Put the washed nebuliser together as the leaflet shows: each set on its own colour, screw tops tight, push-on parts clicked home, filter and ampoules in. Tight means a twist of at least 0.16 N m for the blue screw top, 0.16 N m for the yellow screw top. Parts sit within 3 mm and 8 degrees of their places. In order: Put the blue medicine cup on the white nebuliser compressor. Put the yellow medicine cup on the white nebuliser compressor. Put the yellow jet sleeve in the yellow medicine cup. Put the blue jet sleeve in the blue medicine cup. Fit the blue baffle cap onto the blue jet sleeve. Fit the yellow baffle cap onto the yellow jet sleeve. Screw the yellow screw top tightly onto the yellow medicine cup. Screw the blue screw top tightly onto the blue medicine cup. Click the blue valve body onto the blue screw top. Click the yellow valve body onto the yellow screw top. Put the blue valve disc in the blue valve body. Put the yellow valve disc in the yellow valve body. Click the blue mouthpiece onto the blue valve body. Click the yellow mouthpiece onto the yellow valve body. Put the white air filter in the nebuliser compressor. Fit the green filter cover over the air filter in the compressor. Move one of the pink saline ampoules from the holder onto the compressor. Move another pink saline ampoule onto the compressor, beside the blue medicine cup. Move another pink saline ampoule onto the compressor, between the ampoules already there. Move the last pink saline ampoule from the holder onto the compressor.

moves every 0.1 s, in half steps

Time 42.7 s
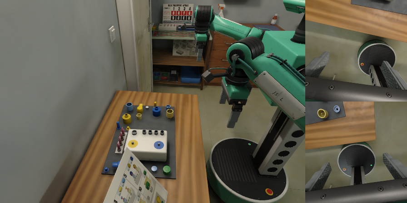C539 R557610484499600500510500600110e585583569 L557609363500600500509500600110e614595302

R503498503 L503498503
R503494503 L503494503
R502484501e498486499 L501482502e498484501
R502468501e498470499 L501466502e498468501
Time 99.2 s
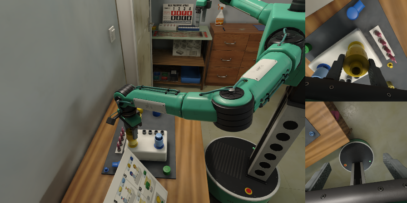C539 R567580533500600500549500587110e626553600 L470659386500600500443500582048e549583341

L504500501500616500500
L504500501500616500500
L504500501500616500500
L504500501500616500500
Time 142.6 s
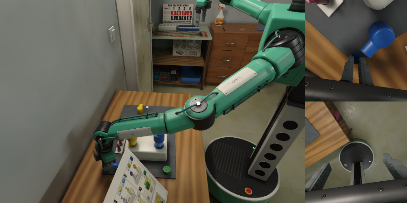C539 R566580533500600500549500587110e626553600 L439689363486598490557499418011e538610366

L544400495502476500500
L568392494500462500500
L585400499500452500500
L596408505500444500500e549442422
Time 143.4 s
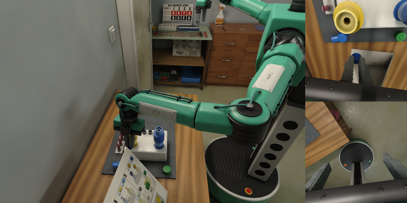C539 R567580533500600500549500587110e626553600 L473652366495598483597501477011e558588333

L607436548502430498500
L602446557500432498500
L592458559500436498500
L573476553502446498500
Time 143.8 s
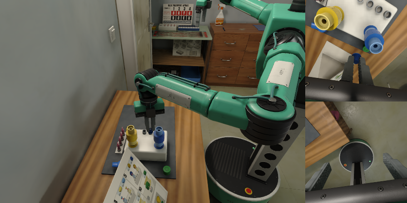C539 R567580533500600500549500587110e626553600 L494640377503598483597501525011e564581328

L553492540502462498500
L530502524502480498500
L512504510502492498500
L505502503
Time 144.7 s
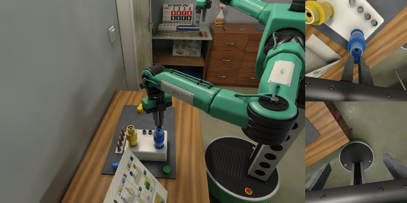C539 R567580533500600500549500587110e626553600 L501641383508599485590500543011e564580327

L502518502
L504522501
L504518499
L504516501
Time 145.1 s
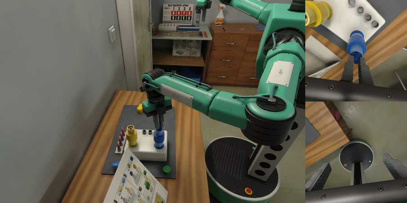C539 R567580533500600500549500587110e626553600 L501645383508598485590500543011e564581328

L502512502
L502506500
hold
hold
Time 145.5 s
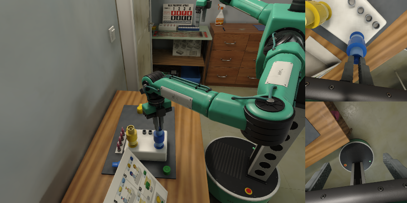C539 R567580533500600500549500587110e626553600 L501647383508599485590500543011e564582328

hold
L504498501498500500509
hold
hold
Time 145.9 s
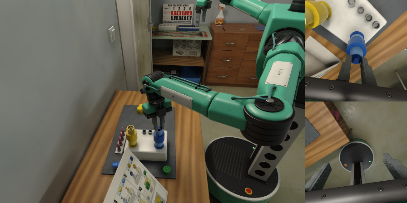C539 R567580533500600500549500587110e626553600 L501647383508598484590500543020e564582328

hold
L502488502
L502470502
L488464516502494502500
L464476542505486503500
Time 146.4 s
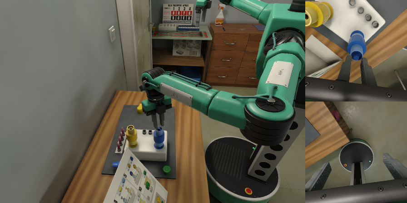C539 R567580533500600500549500587110e626553600 L501644383508598484590500543020e563582328

L439498566507478503500
L423516581507474505500e428568574
L420528587507472505500e430562582
L420534587507472507500
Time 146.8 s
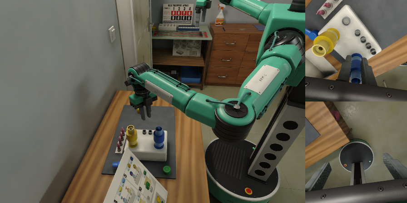C539 R566580533500600500549500587110e626553600 L487645397507599490582500557020e550595342

L424540585507472509500
L425548580505474509500
L429558576505476507500
L430568574505476507500
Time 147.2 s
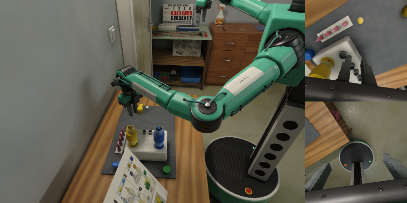C539 R567580533500600500549500587110e626553600 L468656417504600497567499574020e539606361

L442572560503480508500
L460574543503486508500
L479558523503490506500
L493540509
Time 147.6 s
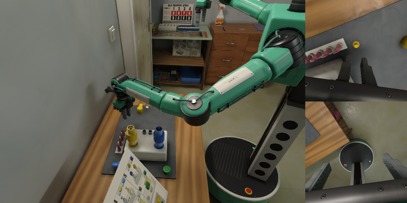C539 R566580533500600500549500587110e626553600 L458671427501600500558499582020e535613374

L498520502
L502510500
L502502500
L502500500
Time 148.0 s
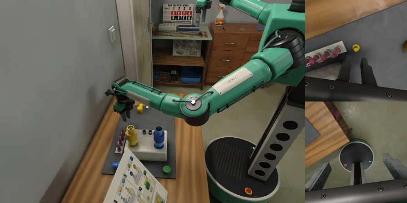C539 R567580533500600500549500587110e626553600 L458674427500600500558500582020e535614375

L502500502
hold
hold
hold
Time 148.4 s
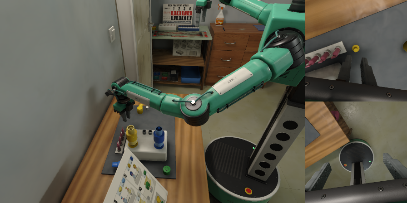C539 R567580533500600500549500587110e626553600 L458675427500600500558500582020e535614375

L502526500
L502554500498500502500
L504562499
L502552500
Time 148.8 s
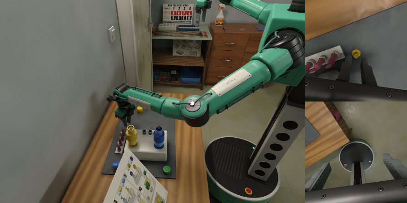C539 R566580533500600500549500587110e626553600 L458686427500600499558501582020e536618377

L502536500
L504524501
L504516501
L504506499500500500489
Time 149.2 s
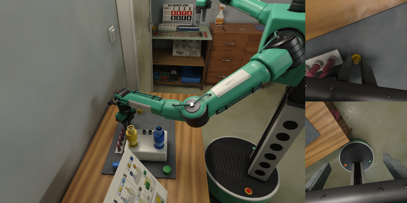C539 R567580533500600500549500587110e626553600 L458691427500600499558501582020e537620379

L502500500
hold
hold
L502496500
L502486500e494490503
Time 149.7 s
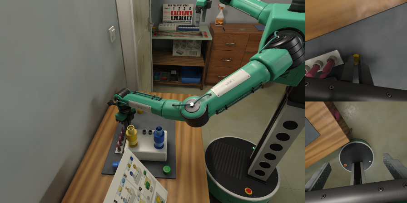C539 R567580533500600500549500587110e626553600 L457691427500600499558501582011e536621380

L502468500
L504430497
L507398493
L507382483
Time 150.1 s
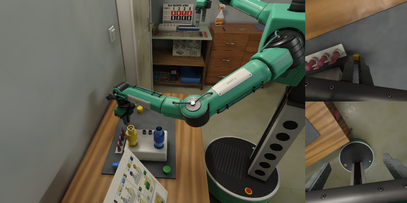C539 R566580533500600500549500587110e626553600 L458678426499600499558501582011e536615375

L512386472
L516392459
L520396444e508454448
L523408430
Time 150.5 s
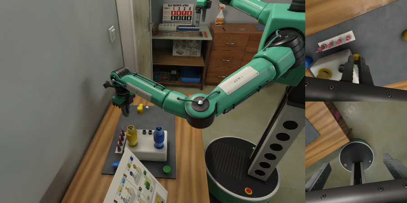C539 R567580533500600500549500587110e626553600 L461655417499600499558501582011e537606364

L526420419
L530438408
L533452402
L531470410500498500500
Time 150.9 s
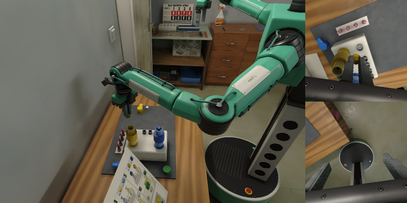C539 R567580533500600500549500587110e626553600 L466642398499600499558501582011e545598349

L525484425
L517496451
L512502470500500498500
L506504489
